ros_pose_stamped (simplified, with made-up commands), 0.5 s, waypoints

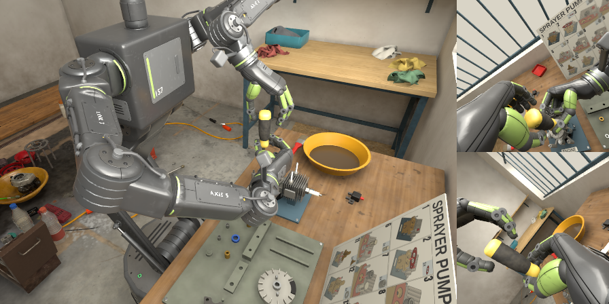R 420 -33 1039, -72 70 0, 70 72 -1, 15, tips 14 29 124, 23 58 126, 6 59 125, -10 43 56, -22 41 51. L 421 -38 1112, 1 1 -100, -99 -15 -1, 49, tips 15 -15 124, 22 -79 125, 3 -79 125, -13 -78 122, -27 -81 110. Base. Camera 627 -635 1476, -37 71 -60, 89 45 -2
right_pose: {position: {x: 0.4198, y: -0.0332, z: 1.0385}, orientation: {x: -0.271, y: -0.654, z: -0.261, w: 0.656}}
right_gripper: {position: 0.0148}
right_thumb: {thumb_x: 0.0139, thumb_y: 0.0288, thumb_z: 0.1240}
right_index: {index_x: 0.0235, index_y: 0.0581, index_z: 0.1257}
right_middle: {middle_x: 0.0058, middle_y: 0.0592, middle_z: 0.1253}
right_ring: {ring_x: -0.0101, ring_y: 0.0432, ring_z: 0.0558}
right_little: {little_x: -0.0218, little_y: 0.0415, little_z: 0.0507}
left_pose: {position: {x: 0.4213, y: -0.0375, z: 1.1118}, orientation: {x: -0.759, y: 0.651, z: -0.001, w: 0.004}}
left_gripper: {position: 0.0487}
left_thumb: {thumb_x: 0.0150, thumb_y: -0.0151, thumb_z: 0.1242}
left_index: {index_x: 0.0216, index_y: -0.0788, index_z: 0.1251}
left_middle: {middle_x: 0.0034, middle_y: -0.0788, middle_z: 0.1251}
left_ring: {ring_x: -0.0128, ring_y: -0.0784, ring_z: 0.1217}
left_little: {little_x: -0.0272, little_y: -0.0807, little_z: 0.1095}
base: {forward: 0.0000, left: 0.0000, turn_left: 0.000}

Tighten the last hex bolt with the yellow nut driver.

right_pose: {position: {x: 0.4198, y: -0.0329, z: 1.0368}, orientation: {x: -0.271, y: -0.654, z: -0.261, w: 0.656}}
right_gripper: {position: 0.0003}
right_thumb: {thumb_x: 0.0189, thumb_y: 0.0568, thumb_z: 0.1130}
right_index: {index_x: 0.0211, index_y: 0.0424, index_z: 0.1189}
right_middle: {middle_x: 0.0054, middle_y: 0.0460, middle_z: 0.1183}
right_ring: {ring_x: -0.0102, ring_y: 0.0434, ring_z: 0.0556}
right_little: {little_x: -0.0214, little_y: 0.0415, little_z: 0.0507}
left_pose: {position: {x: 0.4215, y: -0.0375, z: 1.1115}, orientation: {x: -0.759, y: 0.651, z: -0.001, w: 0.004}}
left_gripper: {position: 0.0486}
left_thumb: {thumb_x: 0.0146, thumb_y: -0.0145, thumb_z: 0.1241}
left_index: {index_x: 0.0216, index_y: -0.0795, index_z: 0.1251}
left_middle: {middle_x: 0.0035, middle_y: -0.0795, middle_z: 0.1252}
left_ring: {ring_x: -0.0128, ring_y: -0.0786, ring_z: 0.1217}
left_little: {little_x: -0.0271, little_y: -0.0808, little_z: 0.1095}
